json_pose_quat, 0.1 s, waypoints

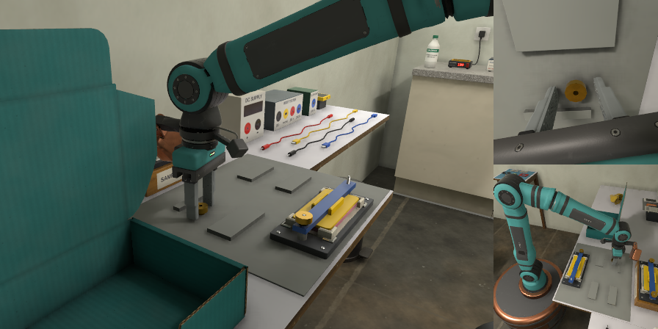R 609 -89 817, 0 0 -100, 18 98 0, 49. Camera 386 539 1160, 20 -91 -36, -97 -23 3
{"arm": {"position": [0.609, -0.089, 0.817], "rotation": [0.000, -0.091, -0.996, 0.001], "gripper": 0.049}}

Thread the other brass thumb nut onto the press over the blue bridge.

{"arm": {"position": [0.609, -0.089, 0.818], "rotation": [-0.001, -0.096, -0.995, 0.000], "gripper": 0.015}}
